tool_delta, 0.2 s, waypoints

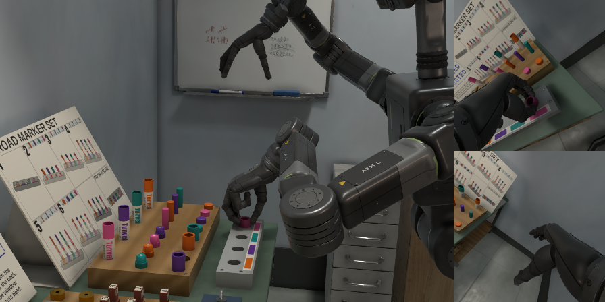R 57 189 1593, 0 100 0, -100 0 8, 96, tips 15 -12 123, 21 106 124, 4 106 125, -13 107 122, -28 104 102. L 53 473 1259, -1 100 -1, 99 1 -14, 17, tips 14 -30 124, 24 -61 125, 6 -62 125, -10 -43 56, -22 -42 51. Base. Camera 481, 1 24 97, 100 -3 0

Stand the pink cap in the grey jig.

R500500499 L500500501500500500485t503485496i498508497m500506498r500501501l500500500 B500500500
